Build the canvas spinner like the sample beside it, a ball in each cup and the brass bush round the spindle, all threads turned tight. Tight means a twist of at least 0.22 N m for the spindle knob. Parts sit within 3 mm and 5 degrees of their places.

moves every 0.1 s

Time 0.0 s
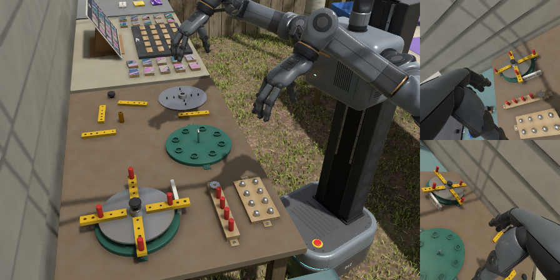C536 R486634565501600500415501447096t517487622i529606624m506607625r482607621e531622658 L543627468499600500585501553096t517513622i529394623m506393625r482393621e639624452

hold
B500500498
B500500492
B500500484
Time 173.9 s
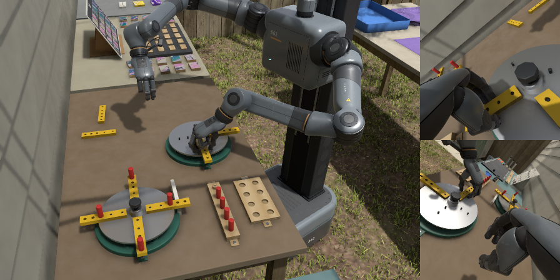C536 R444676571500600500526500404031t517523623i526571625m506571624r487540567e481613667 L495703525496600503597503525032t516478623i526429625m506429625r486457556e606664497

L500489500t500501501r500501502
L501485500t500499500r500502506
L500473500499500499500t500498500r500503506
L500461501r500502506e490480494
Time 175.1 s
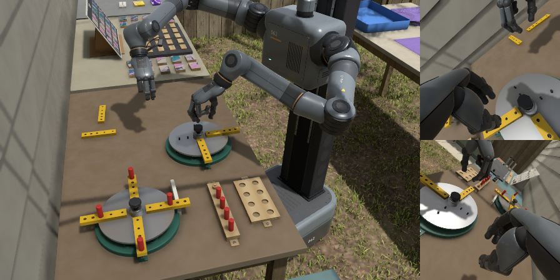C536 R444676571500600500526500404031t517523623i526571625m506571624r487540567e481613667 L495676533500600500597500525032t516478624i526429625m506430625r487460566e595653495

hold
hold
B504500505
B515500518
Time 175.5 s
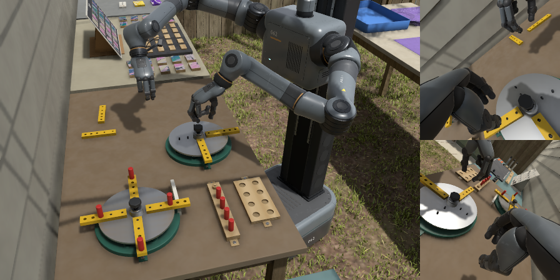C536 R444676569500600500527500404031t517523623i526571625m506571624r487540567e480613666 L495676532500600500596501526032t516478624i526429625m506430625r487460566e595653495

B529501537
R498503495 L498503495 B540502553
R498503493 B546503560
B545502557
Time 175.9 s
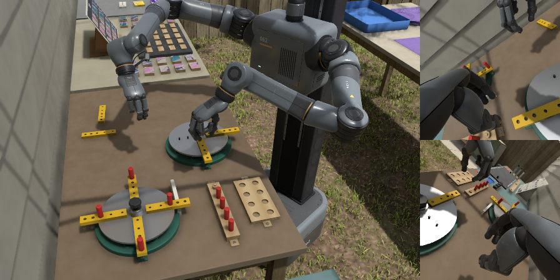C536 R440676531501600500543500410031t517523623i526571625m506571624r487540567e462613638 L497676504500600500591500542032t516478624i526429625m506430625r487460566e601653485

B538502546
B527501531
R501498505 B512500513
R500498505 L500498504
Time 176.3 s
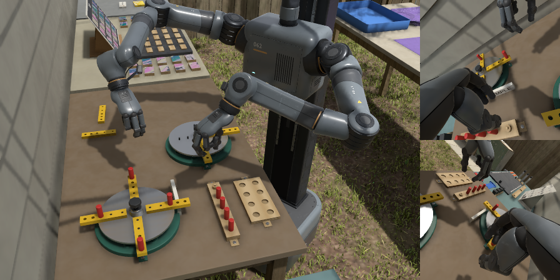C536 R440677513500600501550500413031t517523623i526571625m506571624r487540567e451613616 L499677489500600501587500549032t516478624i526429625m506430625r487460566e606653478

hold
hold
hold
hold
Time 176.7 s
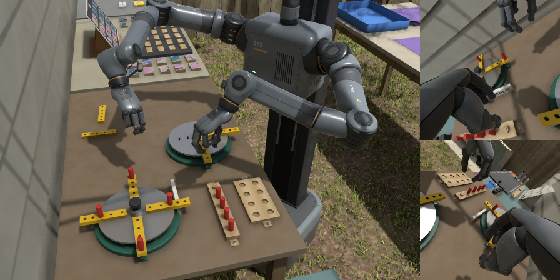C536 R440676515500600500549500413031t517523623i526571625m506571624r487540567e452613617 L498676491500600500588500548032t516478624i526429625m506430625r487460566e605653479

hold
hold
hold
hold
